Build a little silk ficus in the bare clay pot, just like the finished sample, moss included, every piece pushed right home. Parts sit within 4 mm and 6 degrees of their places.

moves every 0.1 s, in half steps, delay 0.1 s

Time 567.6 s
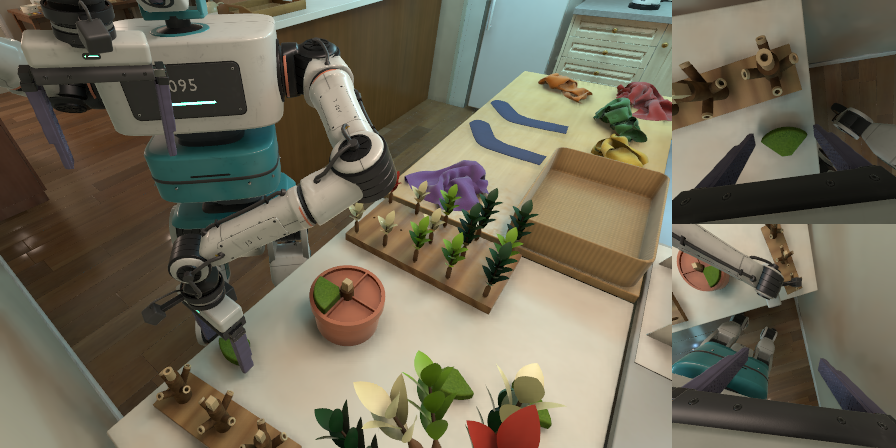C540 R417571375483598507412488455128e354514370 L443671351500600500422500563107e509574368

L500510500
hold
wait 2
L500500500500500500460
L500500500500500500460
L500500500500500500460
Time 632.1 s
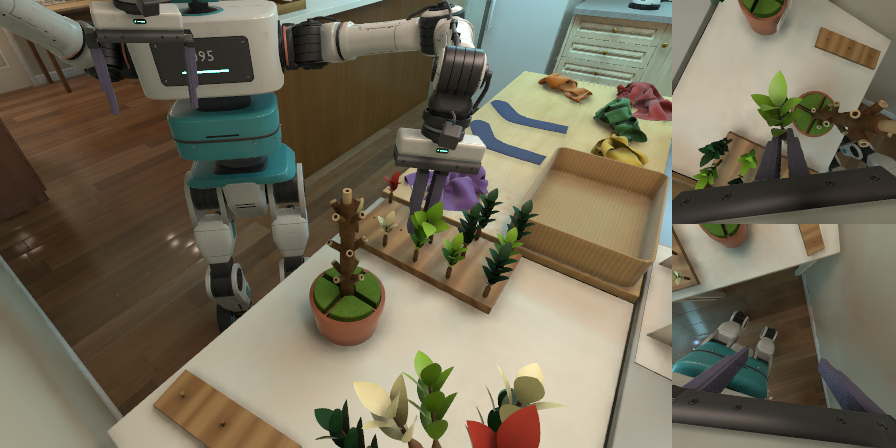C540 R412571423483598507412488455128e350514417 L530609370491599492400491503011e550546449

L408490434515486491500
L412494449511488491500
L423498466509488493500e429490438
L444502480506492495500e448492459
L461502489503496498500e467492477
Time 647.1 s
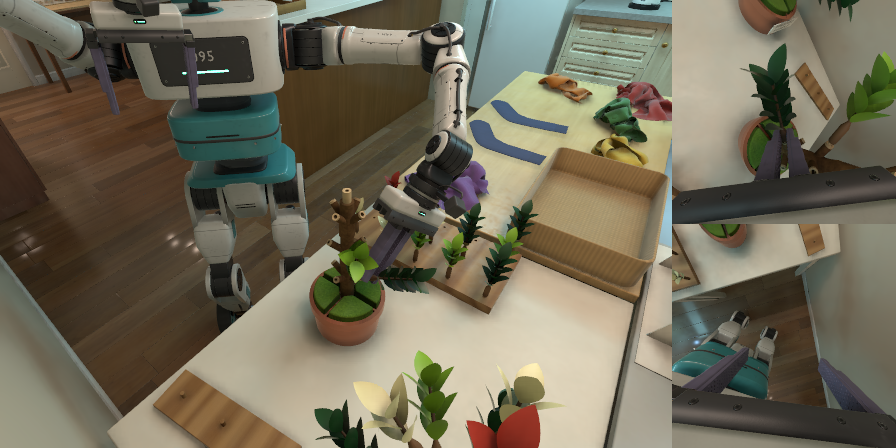C540 R412571423483598507412488455128e349514417 L513633366450580468425441470011e556557458

hold
hold
L500500500
hold
L500500500
hold
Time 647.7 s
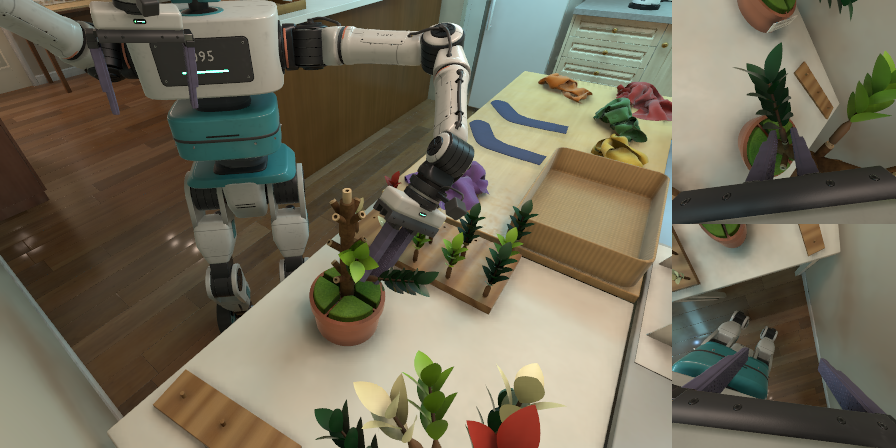C540 R412571423483598507412488455128e349514417 L512633366449580469425441470025e556557458

hold
L509484505
L518472514
L528480536501504502500
L533496558504506502500
L516498566
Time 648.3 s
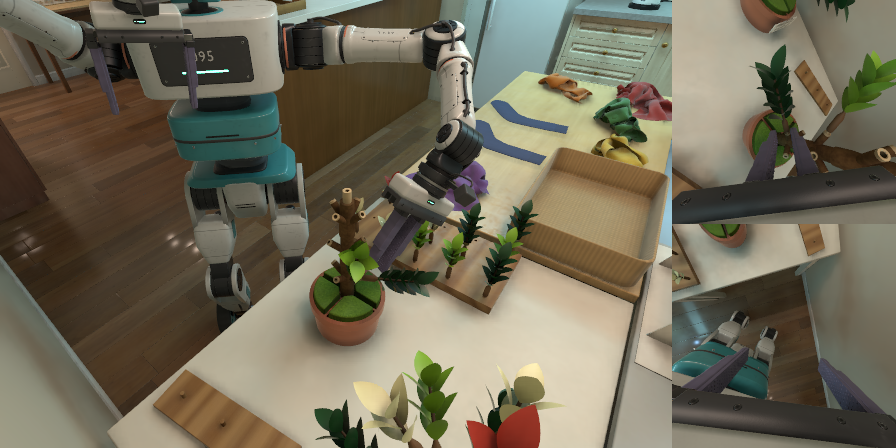C540 R412571423483598507412488455128e349514417 L518629373448580471425441471025e559557465

L492494562500500500507
L480490549499498498500
L479488532499496498500
L485492519
L490498510500500500500
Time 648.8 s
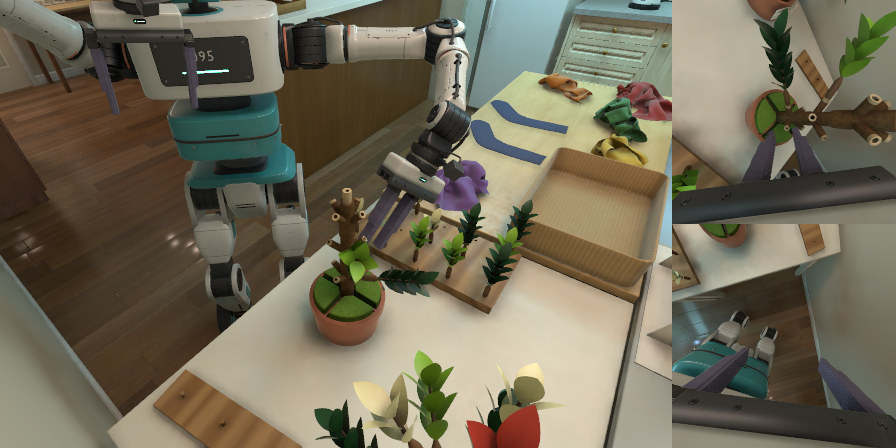C540 R412571423483598507412488455128e349514417 L515627385449580469425441470032e562558478

hold
hold
hold
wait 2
B496500500
B484500500
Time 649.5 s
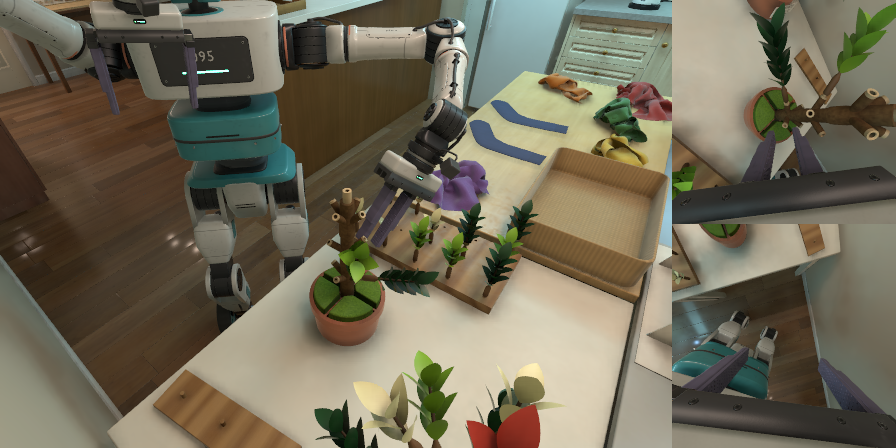C540 R412571423483598507412488455128e349514418 L514627385449580469425441470032e562558479

L500498503 B468500500
B455500500
B451500500
B456500500
B468500500
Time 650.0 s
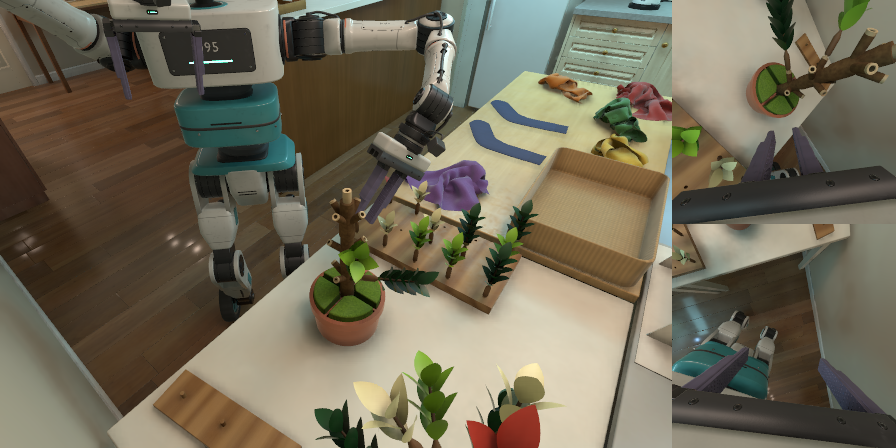C540 R410571446483598507412488455128e347514440 L512627408449580469425441470032e560558501

B485500500
hold
hold
hold
hold
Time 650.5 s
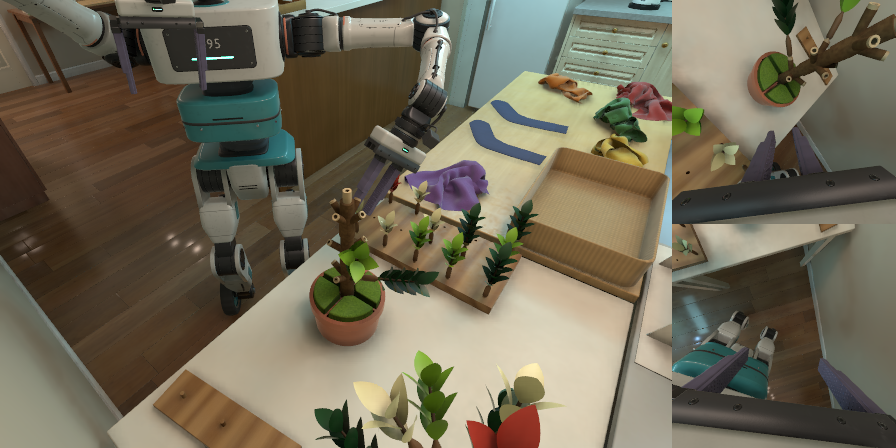C540 R410571448483598507412488455128e347514443 L511627411449580469425441470032e559558504

hold
hold
L520508525503502488500
L543518555508506474500
L562526583509508460500
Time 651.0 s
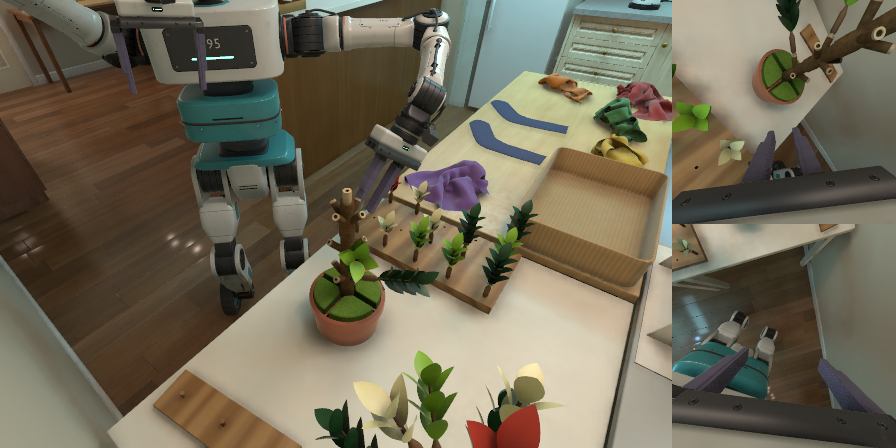C540 R410571449483598507412488455128e347514443 L516629417456586472419449470032e560559508

L573534600512508447500
L570548610515508441500
L559560609518510438500
L534574603517510441500
L507584591515510445500
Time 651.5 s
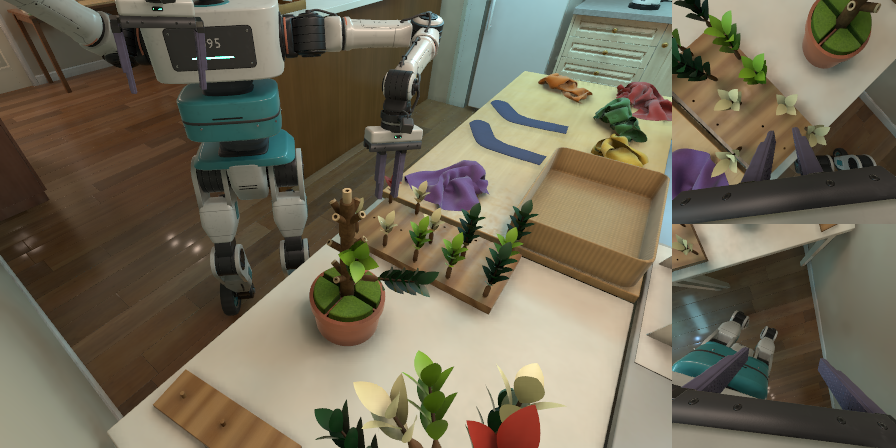C540 R410571449483598507412488455128e347514443 L532643445505599486403501475032e560563521

L471588571506506452500
L442582543491502462500
L425564508469498473500e484532375
L422542477451494485500e473558387
L433522463438490495500e471578427
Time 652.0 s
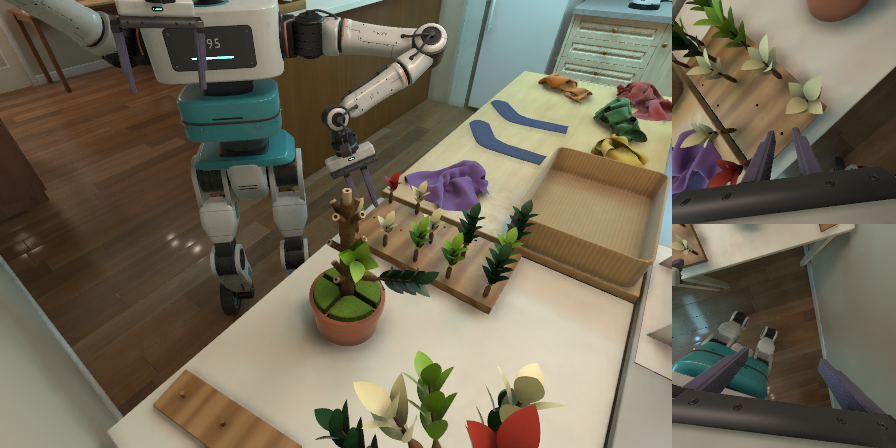C540 R410571449483598507412488455128e347514443 L517663453536588470408528471032e557570494

L454506460433490499500e474590470
L474494470432492500500e477588503
L485488481435496498500e479584522
L491486492444498496500e481574535
L493486498455500497500e484558538
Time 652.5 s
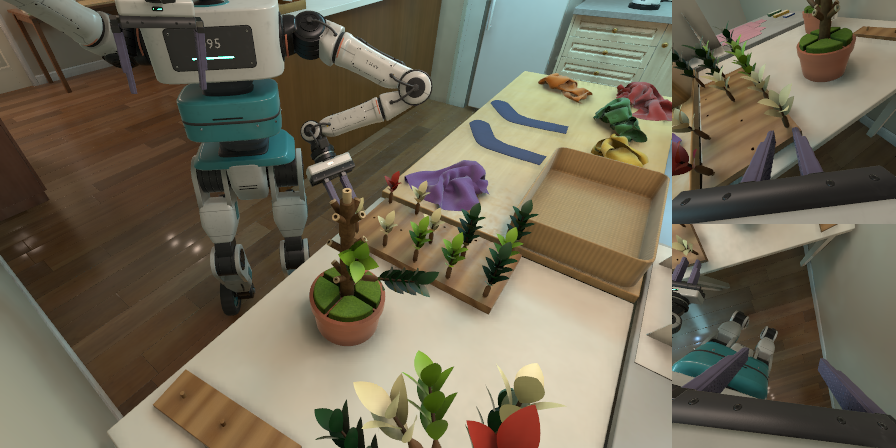C540 R410571449483598507412488455128e347514443 L509662447541557428411506455032e550593494

L496488501469502499500e489534529
L498492501482502499500e495518516
L500496500e499506508
hold
hold
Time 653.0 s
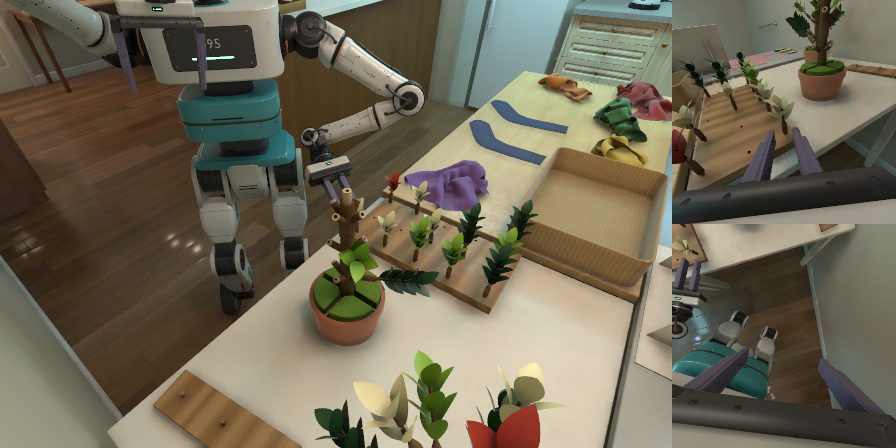C540 R410571449483598507412488455128e347514443 L508660447541544420411500455032e549598498

L500500500
L500502497
L506506488499500498500
L510512477
L512516470
L515516471
L513514475
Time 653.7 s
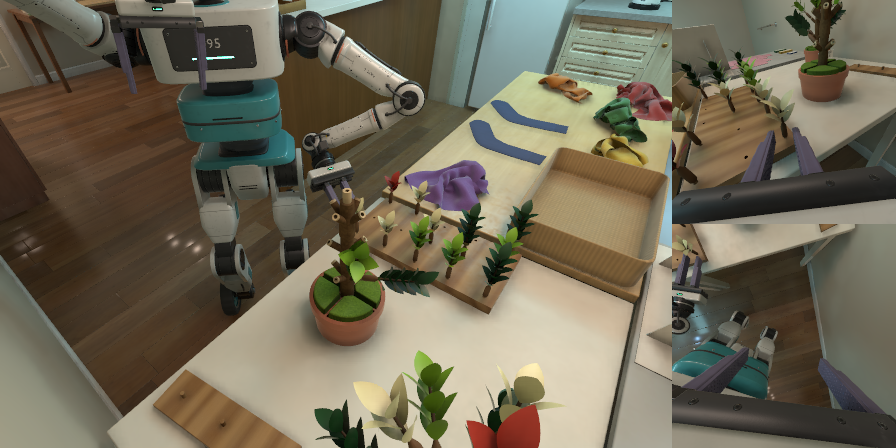C540 R410571449483598507412488455128e347514443 L511663442541543420411500455032e549597497

L510512480
L507508487
L504504492
hold
hold
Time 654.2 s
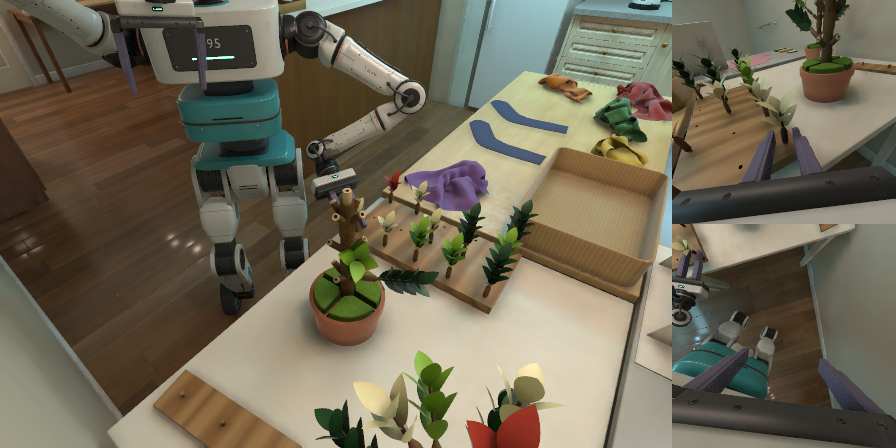C540 R410571449483598507412488455128e347514443 L513665438541544420411500455032e549597497

L500500500500500500468
hold
hold
hold
hold
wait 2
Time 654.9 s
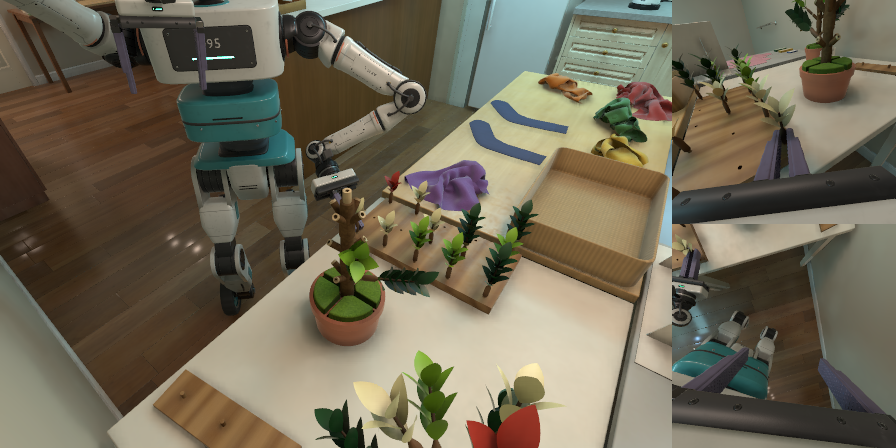C540 R410571449483598507412488455128e347514443 L513665438541544420411500455011e549597497

hold
L500490500
L500480500
L500468500
L499456493497502500500
L493434462485510504500e514466502
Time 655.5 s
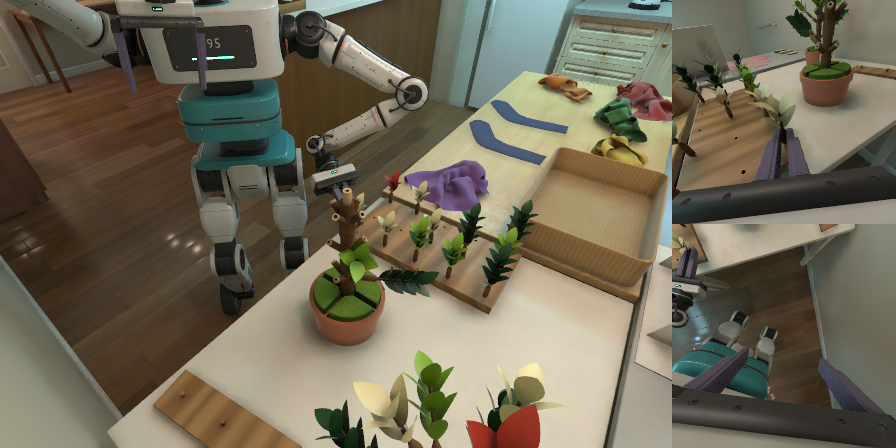C540 R410571449483598507412488455128e347514443 L513658437540543419411500455011e551594498

L488414426471518508500
L494406408465520510500
L503404404464518513500
L510398411465516514500
L511390420467514513500
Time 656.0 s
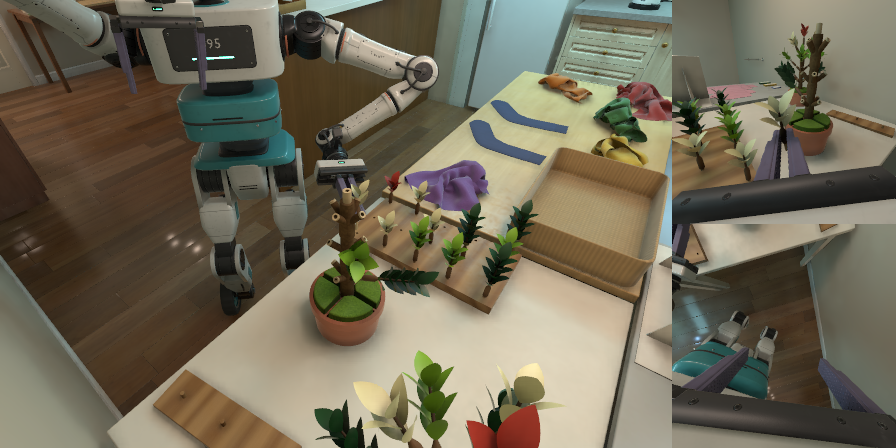C540 R410571449483598507412488455128e347514443 L512633414523520405406480473011e557581502

L512384430469514512500e513456523
L509382437470514513500e510458520
L509382440472514516500e510462523
L507384441474514515500e508468517
L503398445480514513500e503478508
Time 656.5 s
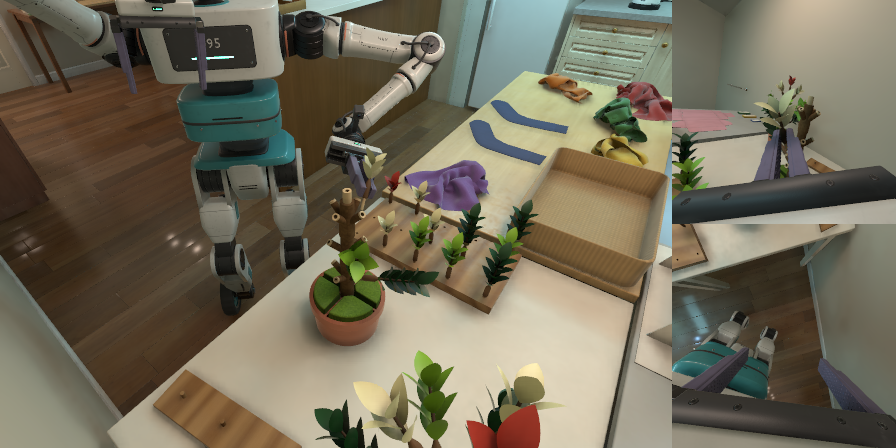C540 R410571449483598507412488455128e347514443 L515601396510495401408462493011e559571507

L495418448484512512500
L494446459489510509500
L492470471492508506500
L495486481
L496492488500502503500
